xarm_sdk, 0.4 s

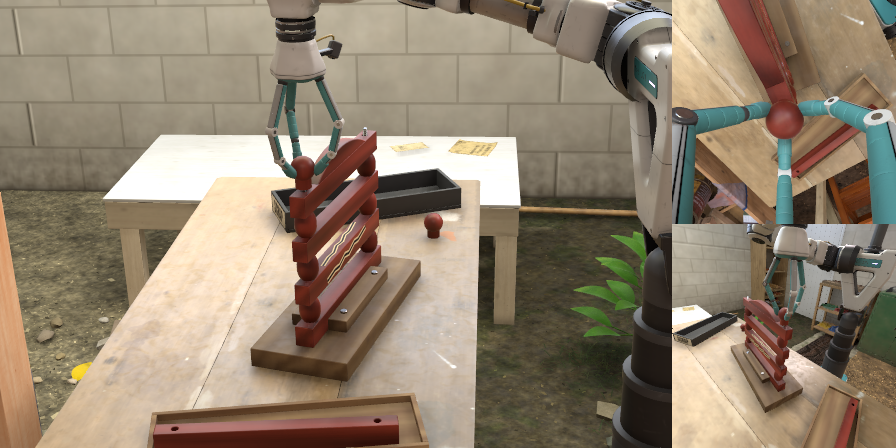R 571 -100 1057, 0 0 -100, -29 96 0, 30, tips 0 -21 198, 19 11 199, -19 12 199. Base. Camera 494 1457 1612, 2 -92 -39, -100 0 -4
arm.set_servo_cartesian([570.5, -99.9, 1056.8, -180.0, 0.1, -162.9])
arm.set_gripper_position(148)
arm.move_thumb(0.0, -20.8, 198.3)
arm.move_index(18.8, 11.5, 198.9)
arm.move_middle(-18.7, 11.6, 199.1)
base.move(0.0, 0.0, 0.0)

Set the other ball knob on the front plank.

arm.set_servo_cartesian([571.0, -99.7, 1060.0, -179.9, -0.1, -106.3])
arm.set_gripper_position(197)
arm.move_thumb(0.0, 16.9, 182.3)
arm.move_index(-26.4, -15.4, 174.0)
arm.move_middle(27.8, -16.7, 172.3)
base.move(-0.1, 0.1, 0.0)
